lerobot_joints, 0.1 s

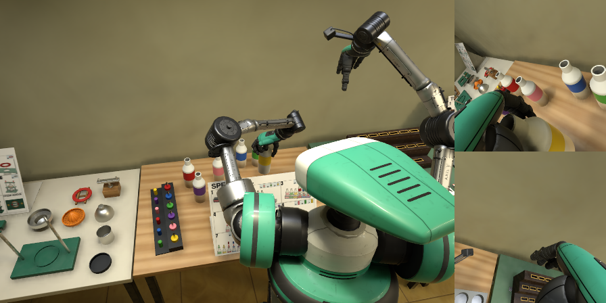R joints 137 17 -79 63 -93 106 -130, 496 -58 606, 0 0 -100, 100 -9 0, 96, tips 15 -12 123, 21 106 124, 4 106 125, -13 107 122, -28 104 102. L joints 118 25 -116 89 85 -101 133, 535 164 229, 0 0 -100, -26 -97 0, 48, tips 15 -14 124, 24 -78 126, 7 -77 125, -10 -42 56, -22 -42 51. Torso joints 280. Base. Camera -404 235 1049, 75 7 -66, 10 -100 0
{"right_j1.pos": 137.0, "right_j2.pos": 16.5, "right_j3.pos": -78.8, "right_j4.pos": 63.2, "right_j5.pos": -93.3, "right_j6.pos": 105.9, "right_j7.pos": -129.5, "right_grip.pos": 100, "right_thumb_x.pos": 14.9, "right_thumb_y.pos": -12.0, "right_thumb_z.pos": 123.1, "right_index_x.pos": 21.1, "right_index_y.pos": 105.6, "right_index_z.pos": 124.2, "right_middle_x.pos": 3.9, "right_middle_y.pos": 106.3, "right_middle_z.pos": 125.3, "right_ring_x.pos": -12.5, "right_ring_y.pos": 106.7, "right_ring_z.pos": 121.6, "right_little_x.pos": -28.1, "right_little_y.pos": 104.4, "right_little_z.pos": 102.2, "left_j1.pos": 118.2, "left_j2.pos": 24.5, "left_j3.pos": -116.3, "left_j4.pos": 89.0, "left_j5.pos": 84.7, "left_j6.pos": -100.8, "left_j7.pos": 132.6, "left_grip.pos": 50, "left_thumb_x.pos": 15.2, "left_thumb_y.pos": -14.3, "left_thumb_z.pos": 124.5, "left_index_x.pos": 24.1, "left_index_y.pos": -77.5, "left_index_z.pos": 125.6, "left_middle_x.pos": 6.5, "left_middle_y.pos": -76.8, "left_middle_z.pos": 125.4, "left_ring_x.pos": -10.4, "left_ring_y.pos": -42.3, "left_ring_z.pos": 55.7, "left_little_x.pos": -22.1, "left_little_y.pos": -42.4, "left_little_z.pos": 50.7, "t1.pos": 280.0, "forward.pos": 0.0, "left.pos": 0.0, "turn_left.pos": 0.0}

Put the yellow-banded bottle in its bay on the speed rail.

{"right_j1.pos": 137.0, "right_j2.pos": 16.5, "right_j3.pos": -78.8, "right_j4.pos": 63.2, "right_j5.pos": -93.3, "right_j6.pos": 105.9, "right_j7.pos": -129.5, "right_grip.pos": 100, "right_thumb_x.pos": 14.9, "right_thumb_y.pos": -12.0, "right_thumb_z.pos": 123.1, "right_index_x.pos": 21.1, "right_index_y.pos": 105.6, "right_index_z.pos": 124.2, "right_middle_x.pos": 3.9, "right_middle_y.pos": 106.3, "right_middle_z.pos": 125.3, "right_ring_x.pos": -12.6, "right_ring_y.pos": 106.7, "right_ring_z.pos": 121.6, "right_little_x.pos": -28.2, "right_little_y.pos": 104.3, "right_little_z.pos": 102.2, "left_j1.pos": 114.5, "left_j2.pos": 21.0, "left_j3.pos": -115.5, "left_j4.pos": 89.7, "left_j5.pos": 85.6, "left_j6.pos": -101.4, "left_j7.pos": 140.4, "left_grip.pos": 35, "left_thumb_x.pos": 17.1, "left_thumb_y.pos": -39.2, "left_thumb_z.pos": 119.5, "left_index_x.pos": 22.6, "left_index_y.pos": -64.1, "left_index_z.pos": 123.5, "left_middle_x.pos": 6.2, "left_middle_y.pos": -64.3, "left_middle_z.pos": 122.3, "left_ring_x.pos": -10.6, "left_ring_y.pos": -42.5, "left_ring_z.pos": 55.5, "left_little_x.pos": -21.6, "left_little_y.pos": -42.4, "left_little_z.pos": 50.6, "t1.pos": 280.0, "forward.pos": 0.0, "left.pos": 0.0, "turn_left.pos": 0.0}
